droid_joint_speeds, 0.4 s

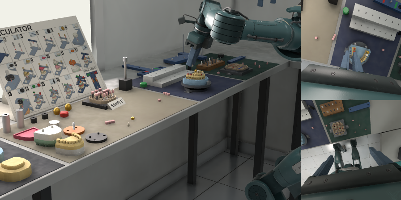R joints 143 38 -103 109 -44 97 -111, 325 -136 291, 0 0 -100, 0 -100 0, 110. L joints 124 73 -114 128 -93 80 57, 408 293 112, 33 1 -94, 5 -100 0, 10. Torso joints 271. Base. Camera -544 1789 553, 57 -76 -31, -80 -61 0

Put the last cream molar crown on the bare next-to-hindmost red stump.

[0.00, 0.00, 0.00, 0.01, -0.01, -0.01, 0.00, 0.00, -0.10, -0.18, -0.09, 0.01, -0.14, -0.07, 0.48, 0.92, 0.004, 0.000, 0.000, 0.000]
